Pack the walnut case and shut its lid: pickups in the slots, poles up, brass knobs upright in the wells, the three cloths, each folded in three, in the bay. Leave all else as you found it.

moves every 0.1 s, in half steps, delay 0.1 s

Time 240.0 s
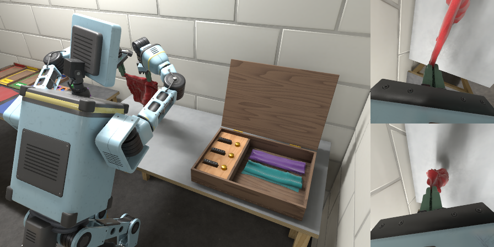C534 R449657595507597524475525406002e484632522 L408656616510597521456524414003e331624585

R502484501 L503484505501504498500
R502492501500502500500 L502492504
hold
hold
hold
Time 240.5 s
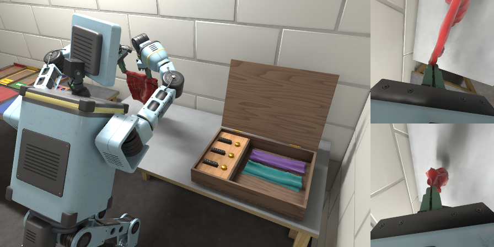C534 R449654595507597524473525407002e484631523 L409653617512597522454525415003e331623585

hold
hold
hold
hold
hold
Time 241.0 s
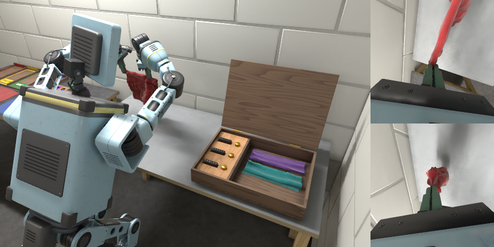C534 R449654595507597524473525407002e484631523 L409653617512597522454525415003e331623585

hold
hold
hold
hold
hold
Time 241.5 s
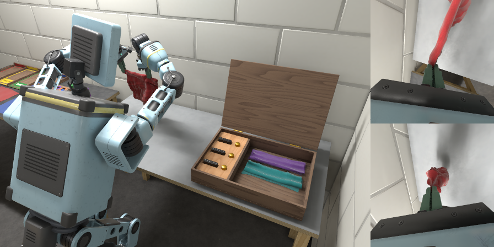C534 R449654595507597524473525407002e484631523 L409653617512597522454525415003e331623585

hold
hold
hold
hold
hold
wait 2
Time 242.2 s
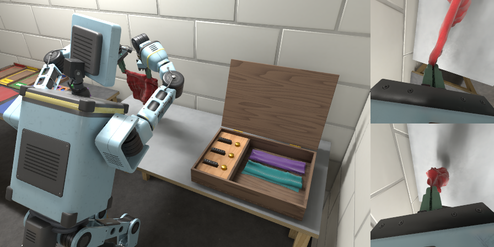C534 R449654595507597524473525407002e484631523 L409653617512597522454525415003e331623585

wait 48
R501506498 L498506499
R500512497 L497512497
R500518497 L497518497
R498522496 L495522496
R500528494 L494528495e487504502
